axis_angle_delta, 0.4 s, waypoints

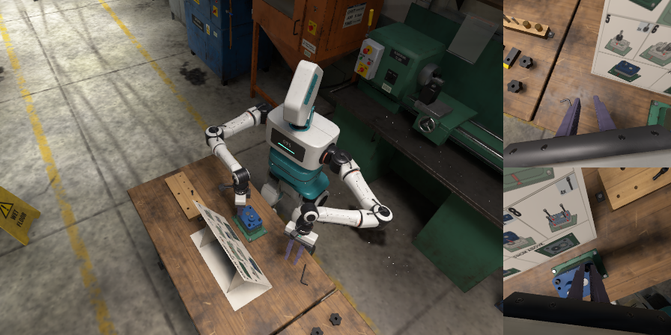R 460 4 976, 1 0 -100, -72 -69 -1, 12. L 488 341 999, 33 8 -94, 22 -98 0, 32. Base. Camera 1111 630 2310, -50 -44 -75, -69 72 4

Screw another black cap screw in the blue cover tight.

right position: -0.1 0.0 0.0; rotation: -0.08 0.05 -1.00 4.8; gripper: 2.7
left position: 0.0 0.0 0.0
base: 0.0 0.0 0.0
